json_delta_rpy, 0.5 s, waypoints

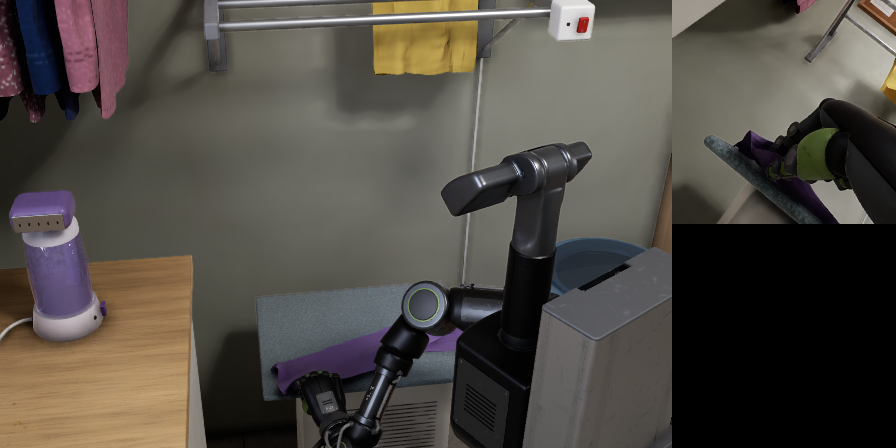R 486 105 39, 82 -22 -52, 50 -13 85, 0, tips 16 39 114, 26 55 111, 7 54 116, -12 46 64, -26 44 59. Camera -578 814 1149, 70 -52 -50, -60 -80 -1

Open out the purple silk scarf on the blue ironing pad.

{"arm": {"position": {"x": 2.8, "y": -6.7, "z": 54.8}, "rotation": {"roll": 4.9, "pitch": 16.9, "yaw": -0.9}, "thumb": {"thumb_x": 7.9, "thumb_y": 44.5, "thumb_z": -26.5}, "index": {"index_x": -4.8, "index_y": -17.1, "index_z": -8.0}, "middle": {"middle_x": -4.5, "middle_y": -22.6, "middle_z": -13.2}, "ring": {"ring_x": 0.0, "ring_y": 0.0, "ring_z": -2.9}, "little": {"little_x": 1.0, "little_y": 0.0, "little_z": -2.9}}}
